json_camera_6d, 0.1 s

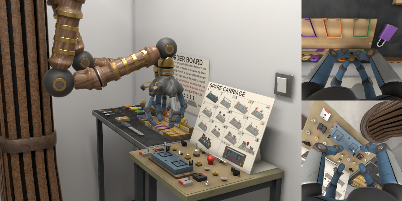R 59 78 1488, 0 97 23, -38 -21 90, 78, tips 0 -49 179, 49 0 179, 0 48 179, -48 0 179. L 65 50 2087, 8 96 26, -95 -1 30, 20, tips 0 20 179, 20 0 179, 0 -19 178, -20 0 179. Base. Camera 598, 0 -97 -23
{"right": {"position": [0.059, 0.078, 1.488], "rotation": [-0.924, 0.087, -0.374, -0.384, -0.210, 0.899], "gripper": 0.078, "thumb": [0.000, -0.049, 0.179], "index": [0.049, 0.000, 0.179], "middle": [0.000, 0.048, 0.179], "ring": [-0.048, 0.000, 0.179]}, "left": {"position": [0.065, 0.050, 2.087], "rotation": [-0.293, 0.275, -0.916, -0.953, -0.005, 0.303], "gripper": 0.020, "thumb": [0.000, 0.020, 0.179], "index": [0.020, 0.000, 0.179], "middle": [0.000, -0.019, 0.178], "ring": [-0.020, 0.000, 0.179]}, "base": [0.000, 0.000, 0.000]}

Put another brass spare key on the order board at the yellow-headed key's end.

{"right": {"position": [0.059, 0.078, 1.488], "rotation": [-0.924, 0.087, -0.374, -0.384, -0.210, 0.899], "gripper": 0.078, "thumb": [0.000, -0.049, 0.179], "index": [0.049, 0.000, 0.179], "middle": [0.000, 0.049, 0.179], "ring": [-0.048, 0.000, 0.179]}, "left": {"position": [0.064, 0.041, 2.086], "rotation": [-0.293, 0.275, -0.916, -0.953, -0.005, 0.303], "gripper": 0.020, "thumb": [0.000, 0.021, 0.179], "index": [0.020, 0.000, 0.179], "middle": [0.000, -0.020, 0.179], "ring": [-0.020, 0.000, 0.179]}, "base": [0.000, 0.000, 0.000]}
